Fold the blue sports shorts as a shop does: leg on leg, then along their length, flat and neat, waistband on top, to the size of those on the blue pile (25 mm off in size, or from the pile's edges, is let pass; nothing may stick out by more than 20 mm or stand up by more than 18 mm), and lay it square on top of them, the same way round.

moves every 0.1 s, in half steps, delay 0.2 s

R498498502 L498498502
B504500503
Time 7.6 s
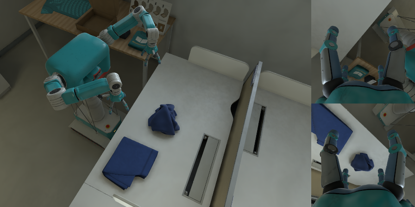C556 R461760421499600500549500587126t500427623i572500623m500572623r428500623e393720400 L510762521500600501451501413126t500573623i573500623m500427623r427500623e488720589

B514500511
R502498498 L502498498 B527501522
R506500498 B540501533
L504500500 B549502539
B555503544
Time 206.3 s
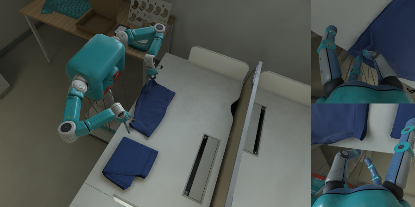C556 R469811422513597522408520467018t500484623i596500608m500515623r404500609e400760373 L515832533517598491585481450000t500503623i575500622m500494628r415500617e525767607

hold
hold
hold
L498498504
L496500506502500502500
L494502508502500504500
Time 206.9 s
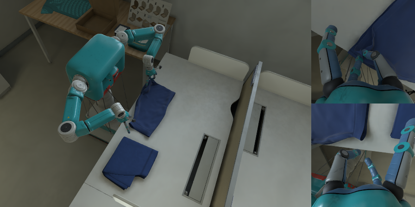C556 R469811422513597522408520467018t500484623i596500608m500515623r404500609e400760373 L514834533518598490585479452000t500503623i575500622m500494628r415500617e525768607

L494504508504500504500
L493504510504500504500
L492506508504500506500
L492508508504500506500
L494508508504500506500
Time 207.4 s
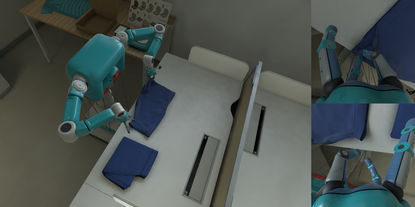C556 R469811421513597522408520467018t500484623i596500608m500515623r404500609e400760373 L513835535514599492586484451000t500503623i575500622m500494628r415500617e524769608

L496508506
L496510506502500504500
L496510504502500504500
L496508504502500502500
L496506502502500502500
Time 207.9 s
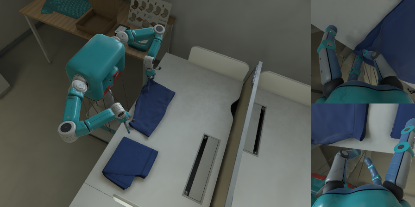C556 R469811422513597522408520467018t500484623i596500608m500515623r404500609e400760373 L511839537509599495587490451000t500503623i575500622m500494628r415500617e524771608

L498504502
Lt500466469
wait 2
Lt500470474i502500499m500548453r499500499
Lt500489489i509500496m500530476r495500496
Lt500514498i516500491m500505491r494500496
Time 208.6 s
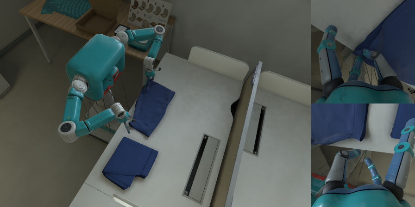C556 R469811422513597522408520467018t500484623i596500608m500515623r404500609e400760373 L511840537508600496587491451000t500504624i575500622m500495628r415500618e524771608

Lt500521499i515500491m500477497r492500494
Lt500525500i511500492m500469496r492500493
Li508500494m500471499
Lt500506500m500488499
Lt500500501
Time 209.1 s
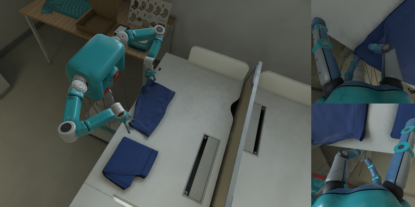C556 R469811422513597522408520467018t500484623i596500608m500515623r404500609e400760373 L511840537508600496587491451038t500528622i592500612m500476623r406500611e524771608

Lt500498501m500501501
hold
hold
Lm500501500
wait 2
L496488502
L494474502
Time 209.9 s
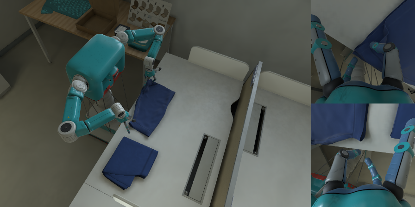C556 R469811422513597522408520467018t500484623i596500608m500515623r404500609e400760373 L511840537508600496587491451046t500530623i596500608m500470623r404500608e524771608

L496460502
L496452502
L498450502502504502500
L502448498502510502500e500464502
Re502496500 L512450495502516504500e500462500
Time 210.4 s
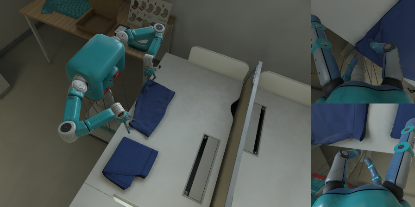C556 R469811422513597522408520467018t500484623i596500608m500515623r404500609e400760373 L510831537508600496586491450045t500530623i596500608m500470623r404500608e524766609

L523454491504522504500
L537456490504524504500
L545462487504524506500
L551466483504522504500
L549472483504520504500
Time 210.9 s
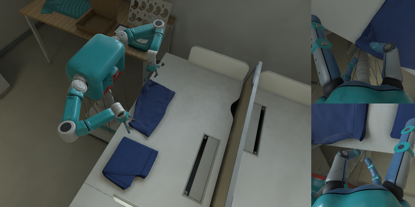C556 R469811422513597522408520467018t500484623i596500608m500515623r404500609e400760373 L515820536504600498578496437045t500529623i596500608m500470623r404500608e524759608

L541478486502516502500
L531486490502512502500
L516492495
hold
hold
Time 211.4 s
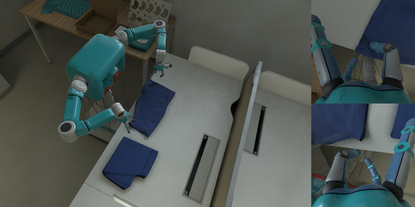C556 R469811422513597522408520467018t500484623i596500608m500515623r404500609e400760373 L528814532499600500565501424045t500529623i596500608m500470623r404500608e525757603

hold
R501498514498498500500t500493500m500508500 L505498490500504498500t500503500m500497500
R504498528496494500500t500484500m500517500 L511498479500510498500
R508498542494490498500t500485500 L518498467500514500500
R509498553492488498500 L522498457500518500500
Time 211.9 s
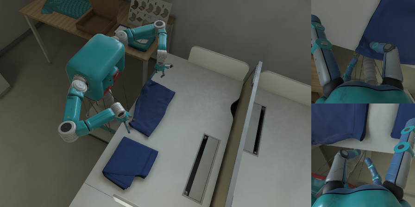C556 R469811424513597522408520466025t500480623i596500608m500519623r404500609e403761374 L529814530500600501563500423048t500531623i596500608m500469623r404500608e526758601

R510498563490486497500 L527498449498524500500
R512500567488486497500 L527498445498526500500
R512502569488484495500 L525500445500526500500
R512502567488484495500 L523500445500526498500
R512502565490484497500 L521500447498526498500
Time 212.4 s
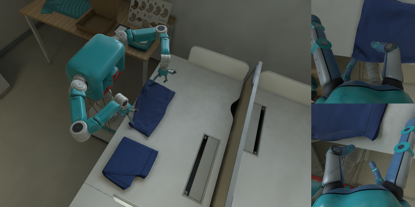C556 R473812439513598514414518453051t500467623i596500608m500532624r404500609e421764378 L536814517500600500546500411051t500532623i596500608m500468623r404500608e530760587

R514504565490484497500 L519500449498526500500
R515504561488486495500 L517502451500526500500
R515504559488486495500 L515502451500526498500
R515506557490484497500 L511502451498524498500
R515508555488484497500 L509502452498524498500
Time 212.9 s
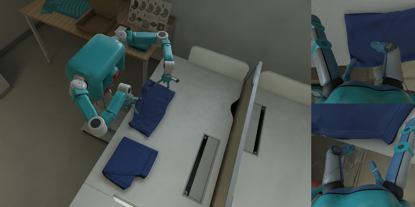C556 R476813455514599507421516440052t500467623i596500608m500532624r404500609e438765386 L542815504499600500525500403051t500532623i596500608m500468623r404500608e530762575

R517508553488484495500e555496551 L505504454500526498500
R517508553490484495500e549492551 L502504456500526500500
R519510549490484497500 L498506458498526500500
R519510547488484497500 L496506460498526500500
R519512545490486497500 L494508462500526498500
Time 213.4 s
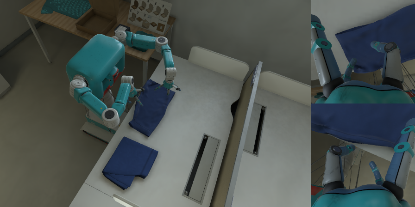C556 R482816471517598498433510426052t500467623i596500608m500532624r404500609e457764404 L545817489500600500498500400051t500532623i596500608m500468623r404500608e528764559

R520514543492488498500 L490510463500526498500
R522522541494488500500 L488518463500524500500
R522530541496490502500 L490528463500524500500
R520538539496490502500 L488540463498524500500
R518544535496490500500 L486546463498524500500
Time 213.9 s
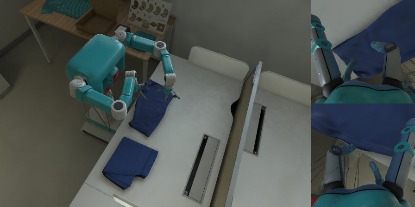C556 R488822483519598492443504418052t500467623i596500608m500532624r404500609e465767418 L543822479500600500474500403051t500532623i596500608m500468623r404500608e525767548

R518546533496492500500 L486546467500522498500
R515542527498492502500 L486542471500520498500
R511532521498494502500 L487532479500516500500
R507522514498496500500 L491522485500512500500
R504510508 L494510494
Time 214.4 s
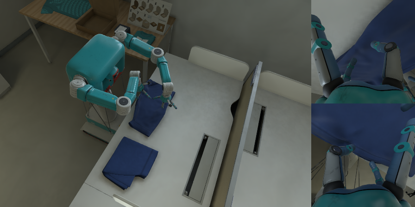C556 R493833491518598490449501414052t500467623i596500608m500532624r404500609e468772426 L540833470500600499456499410051t500532623i596500608m500468623r404500608e521772540

hold
L498496500
hold
R498498502
R498502502 L500502500
R500508500 L500506500
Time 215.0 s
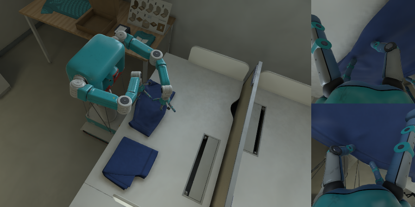C556 R494837493518598490451500413052t500467623i596500608m500532624r404500609e469774429 L539837468500600500451500413051t500532623i596500608m500468623r404500608e520774538

R500510500 L498510500
R500510500 L498510500
R500510500 L500508500
R500508500 L500508500
R500504500
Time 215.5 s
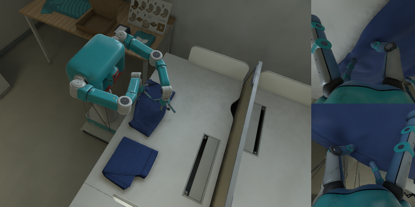C556 R494840493518598490451500413052t500467623i596500608m500532624r404500609e469776429 L539839468500600499451499413051t500532623i596500608m500468623r404500608e519776537

hold
hold
L498498500
R498500500 L498500500
R498504500 L498504500m500499500
R500506500 L500506500
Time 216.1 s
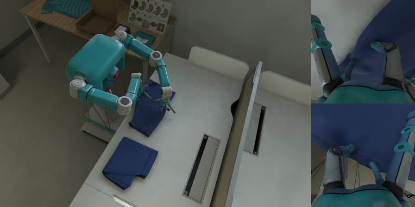C556 R494841493518598490451500413052t500467623i596500608m500532623r404500609e469776429 L539841468500600499451499413051t500532623i596500608m500468623r404500608e519776537

R500504500 L500506502502502498500
R500504500 L498506502m500499501
R498506500 L498506500500500500500t500501500
R500508500m500501500 L500508500
R500496500m500501500 L500496500
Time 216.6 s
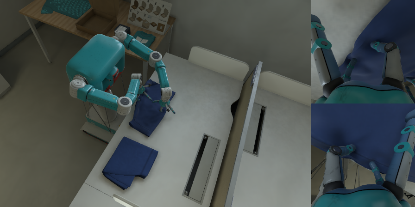C556 R495842493518598490451500413051t500467623i596500608m500532623r404500609e469777429 L539843468500600500451500413050t500532623i596500608m500468623r404500608e518777536

hold
hold
Lt500502500
Lm500498500
hold
R498500500 Lt500501501
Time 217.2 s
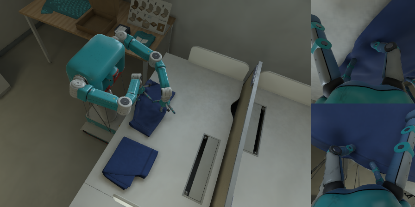C556 R495842493518598490451500413052t500467623i596500608m500533623r404500609e469777429 L539842467500600500451500413052t500533623i596500608m500468623r404500608e518777536

R498502500 L498502502
R500502500 L498504502
R500504500 L500506500
Rt500499500
Rm500501501 L498504502t500501500
R500504500 L498506502
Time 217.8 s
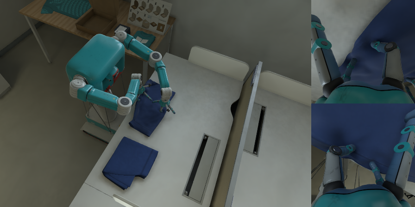C556 R495842493518598490451500413052t500468623i596500608m500533623r404500609e469777429 L539843467500600500451500413052t500533623i596500608m500467623r404500608e518777536

hold
R500506500
L500506502t500501501
R500504500
Lm500498501
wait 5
Rt500499501 Lm500499501
Lt500502500
Rt500500501m500500501 Lt500499500m500500501
Rt500505500m500496500 Lt500495500m500505500
Rt500505500m500495500
Rt500506500 Lt500495500m500505500
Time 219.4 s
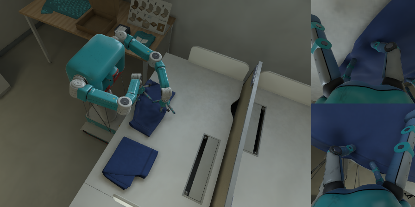C556 R495842493518598490451500413050t500469623i596500608m500532623r404500609e469777429 L539843467500600500451500413050t500531623i596500608m500468623r404500608e518777536

Rt500505500m500495500 Lt500495500m500505500
Rt500505500 Lt500495500
R498506498500500500500t500506500m500496500 Lt500495500m500505500
Rt500505500m500496500 Lt500495500m500505500
Rt500505500m500496501 Lt500495500m500505500
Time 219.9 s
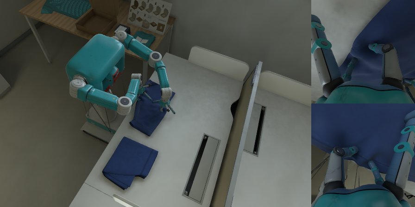C556 R495842493519598490451500413038t500476623i596500608m500527623r404500609e469777429 L539843467500600500451500413040t500526623i596500608m500472623r404500608e518777536

R500506500t500505500m500496501 Lt500494500m500505500
Rt500505500m500496500 L500508502t500500499m500505500
Rt500505500m500495500 Lm500505500
R498506500t500505500m500495500 Lt500502500m500506500
Rt500505500m500495500 L498506502
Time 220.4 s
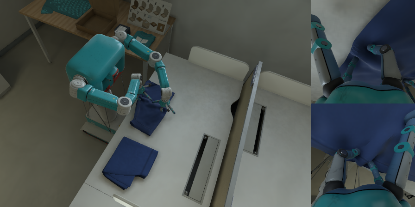C556 R495842493519598490451500413027t500483623i596500608m500523623r404500609e469777429 L539843467500600500451500413033t500523623i596500608m500476623r404500608e518778536

Rt500505500m500495500 Lm500505500
Rm500495500 L498506500t500501500m500505500
Rt500500499m500497500 Lm500505500
R498506500t500510494i499500501m500485493r501500501 Lt500498500m500503499
Rt500523486i497500503m500469480r502500502 Lt500485494i498500502m500521489r502500502
Rt500530476i494500505m500460465r504500504 Lt500473485i496500504m500535474r503500503
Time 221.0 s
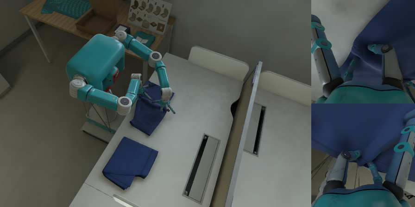C556 R495842493519598490451500413019t500487623i596500608m500520623r404500609e469777429 L539843468501600500451500413030t500524623i596500608m500481623r404500608e518777536

Rt500525479i493500505m500466469r505500504 Lt500470480i494500505m500538466r505500504
R498502500t500523480i494500504m500467470r505500504 Lt500478484i494500505m500528475r505500504
Ri495500504m500468471r505500504 L500504500t500479485i495500504m500526476r505500504
R500504500i494500504r506500504 Li495500504r505500504
R500506500 L500504502t500478484i495500503m500527475r505500504
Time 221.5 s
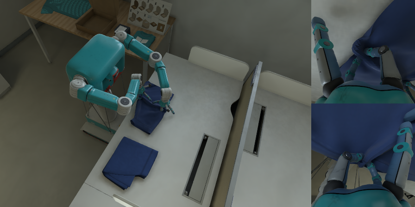C556 R495843493518598490451500413002t500495619i589500614m500511619r409500613e469777429 L539844468500600500451500413003t500512618i591500613m500495616r407500611e518778536

Ri495500503r506500504 L500506502t500477484m500528475r506500504
Ri495500503r506500503 Lt500477483i498500501r506500504
Rr506500503 Lt500476483i495500503m500529474r506500504
L500508502t500476482i494500503m500529473r506500503
Rr505500502 Lm500530472r506500503
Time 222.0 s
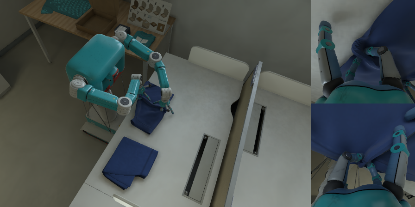C556 R495843493519598490451500413002t500495619i582500619m500511619r417500618e469778429 L539844467500600500451500413002t500512620i585500617m500496617r413500616e518778536

R500506500 L500508502t500476481i497500502r506500503
Ri499500500 L500506502i496500502r506500503
R498506500 Li497500501
Ri499500500 Li499500500
Ri498500501 Li499500500
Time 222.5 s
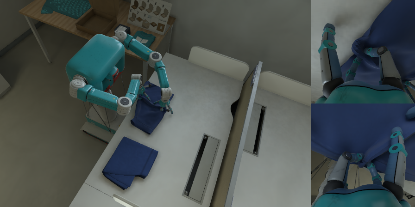C556 R495843493519598490451500413002t500495619i578500621m500511619r424500621e469778429 L539843467500600500451500413002t500511620i577500621m500496618r418500618e518778536

Ri497500501
hold
R498500500 L500502502
R498492500 L500494502
R498482500 L500482500r504500502
R498470500 L500470500
R496462502 L500460500r503500502
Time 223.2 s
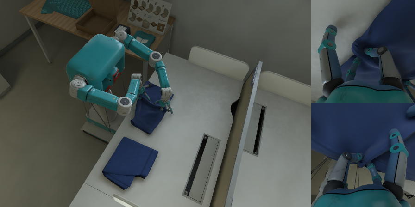C556 R495842492518598490451500413002t500495619i575500622m500511619r424500621e469777429 L539842468500600500451500413002t500511620i575500622m500496618r421500620e518777536

R496458500 L500456502r503500502
R498456498500500502500 L498454500
R498456500 L498454500498498498500
R498454502m500467470 L498454500
R498456500 L500454500498500498500
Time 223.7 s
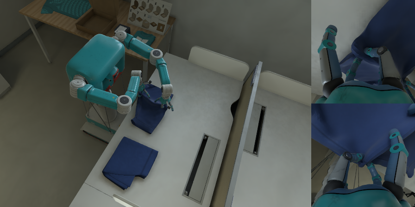C556 R495832492517598490451500413002t500495619i575500622m500511619r424500621e469772428 L539832467500600500451500413001t500511620i575500622m500497618r424500622e519772537

R498458498500500502500 L498454500498500496500
R500454500 L498454502
R500454502500500502500t500523480 L498454502500500498500
R498456500500500502500 L498456500498500498500
R498454502502500502500 L498456500498500498500
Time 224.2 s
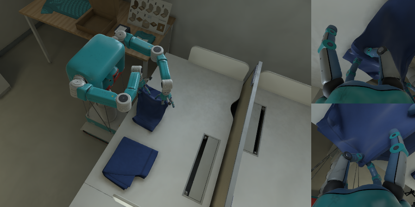C556 R495819492516598490451499413002t500495619i575500622m500510620r424500621e469764427 L539819468503600498451500413001t500511620i575500622m500497618r424500622e521764539

R498454502 L498454502498500498500
R498456502 L498454500
R498454502 L498454500500500496500
R498456500 L498454500498500496500
R498454502502500502500 L498454502
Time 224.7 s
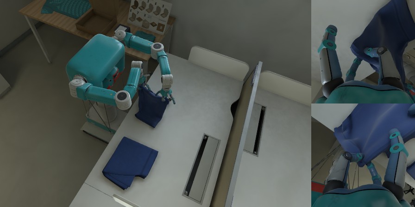C556 R495807492515598491451500413002t500495619i575500622m500510620r424500621e469757427 L539807467506600497451500413001t500511620i575500622m500497618r424500622e521758540

R498454502 L498456502498500498500
R498454500 L498454500498500496500
R498456500 L498454500
R498456502e494468502 L498454502498500498500
R498454502e490452503 L498456502498500496500
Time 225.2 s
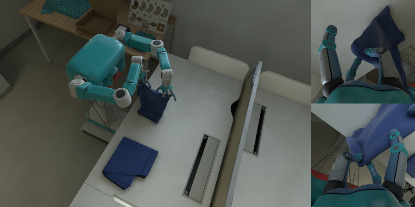C556 R495796492514599492451500413002t500495619i575500622m500510620r424500621e468751428 L539796467508600496451500413001t500511620i575500622m500497618r424500622e520751540

R498454502e490456503 L498454502
R496454502500500502500 L498454500498500498500
R498456502 L498454500498500496500
R498456500e490468503 L498454502498500496500
R496454500e484456503 L498454502
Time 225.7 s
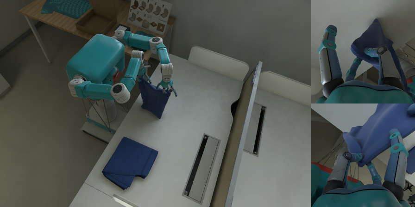C556 R495785492514599492451500413002t500495619i575500622m500510620r424500621e466742429 L539785467511599494451500413001t500511620i575500622m500497618r424500622e519746540

R498456502e486462503 L498458502498500498500
R498462502e492476506 L498462500498500496500
R498470502e494486502 L498468500
R498476502 L498476500
R498484502 L498484500
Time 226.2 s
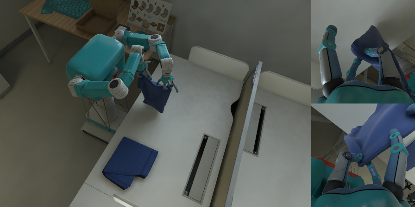C556 R495774492513599492451499413002t500495619i575500622m500510620r424500621e462732430 L539774467513599493451500413001t500511620i575500622m500497618r424500622e516740539

hold
hold
hold
hold
hold
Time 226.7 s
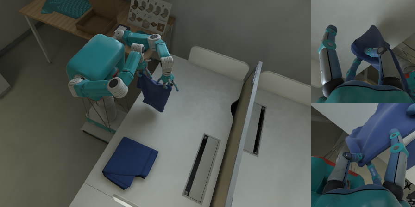C556 R495772492514599492451500413002t500495619i575500622m500510620r424500621e462732430 L539772467513599493451500413001t500511620i575500622m500497618r424500622e515739539

hold
hold
hold
hold
hold
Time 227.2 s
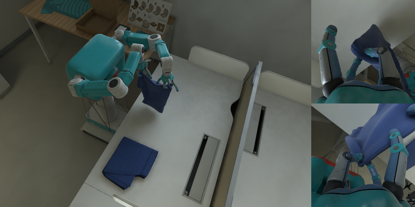C556 R495772492514599492451499413002t500495619i575500622m500510620r424500621e462732430 L539772467513599493451500413001t500511620i575500622m500497618r424500622e516739539

R498496500
R496494498500496500500 L500496504498496498500
R494494494500492500500 L502494506496492498500
R491492489498488500500e493494488 L503492510496488498500
R491492485496484500500e487484485 L503490512496486500500
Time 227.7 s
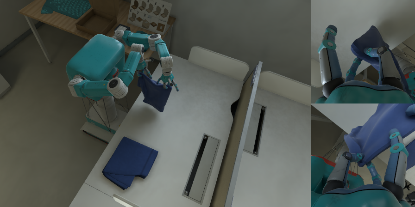C556 R494772492514599492454500411002t500495619i575500622m500510620r424500621e462732429 L539772468514599492454500411001t500511620i575500622m500497618r424500622e516739540

R489492483496482498500e483480483 L503490514496482500500
R489490481496480498500e485486481 L503490514494480498500
R489490479494480500500 L503490514494480498500
R491490479494480500500 L503490514494480498500
R493490480494480498500 L501490516494478498500m500529471
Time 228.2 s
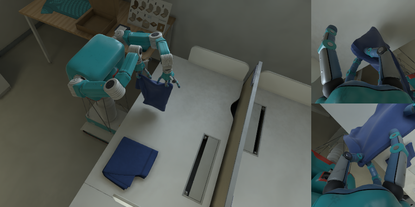C556 R492771486516598491470496405002t500495619i575500622m500510620r424500621e458728425 L541771471517598490469496405001t500511620i575500622m500497618r424500622e518738545

R493490480496480498500 L501490516494478498500
R491490479496480500500 L501490514496480500500
R493490480494478500500 L501490514496480500500
R493490480494478500500 L499490514494480498500
R493490482494480500500e485490483 L499490516492480498500
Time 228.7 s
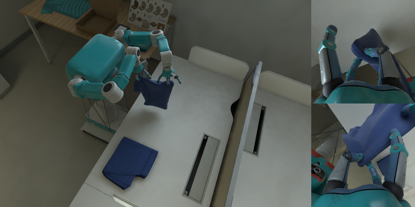C556 R491769480519598490489492401002t500495619i575500622m500510620r424500621e456729419 L542769475520597490488492401001t500511620i575500622m500497618r424500622e520737549

R495490480494480500500e479478487 L497490516494478500500
R495490480492480500500e481484485 L497490516494478500500
R497490478492480498500e487496483 L495490516494480498500
R499490478494480498500 L497490518494480498500
R499490480494480500500 L495490518494480500500
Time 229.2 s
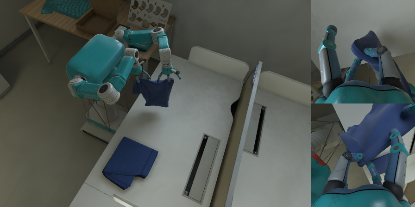C556 R491767475522597488506486401002t500495619i575500622m500510620r424500621e452726416 L542768479523597488506486401001t500511620i575500622m500497618r424500622e521736554

R499492480494480500500 L493492516494480500500
R501492480494480500500 L493492516494480500500
R501490478492480500500 L491490514494480500500
R501490480492480500500 L491490514494480500500
R501490482492480500500 L491490516492480500500t500475481
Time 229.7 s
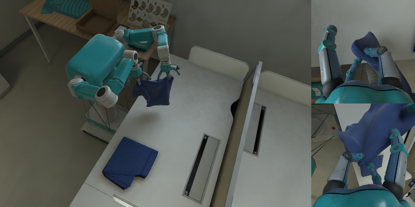C556 R492766468525596487527480406001t500495619i575500622m500510620r424500621e449727410 L540766483526596487527480406001t500511620i575500622m500497618r424500622e522735560

R503490480492480500500 L491490516492480500500
R505490480492480500500 L489490515494480500500
R505490480492480500500 L487490515494480500500
R505490480492480500500 L487490515492480500500t500475480
R505490482492480500500e485492489 L487490513492480500500
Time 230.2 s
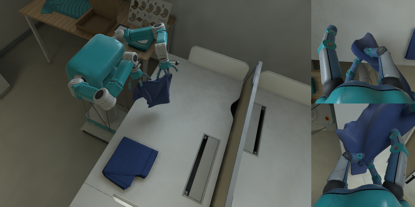C556 R493764462528595485544474414001t500495619i575500622m500510620r424500621e447728407 L538764487529595486544473414001t500511620i575500622m500497618r424500622e523733564

R507492482492480500500e478482491 L487490513494480500500
R507490482492480500500e482488491 L485490513494480500500
R507490484494480500500e490498491 L483490511492480500500
R509490482492480500500 L483490509492480500500
R511490483492480500500 L485490509492480500500
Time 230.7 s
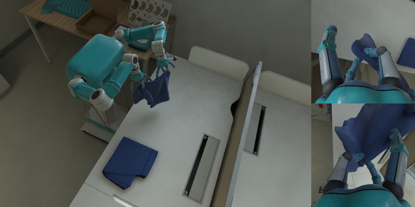C556 R496762457531594485560468426001t500495619i575500622m500510619r424500621e444726404 L535762491532593485559467426001t500511620i575500622m500497618r424500622e523732568

R509490486492480500500 L483492509492480500500
R509492486490480499500 L481490509490480501500m500529471
R511492487490480499500 L481490509490480501500
R511490487490482501500 L481490509492480500500
R511490487490482501500 L483490509492480500500
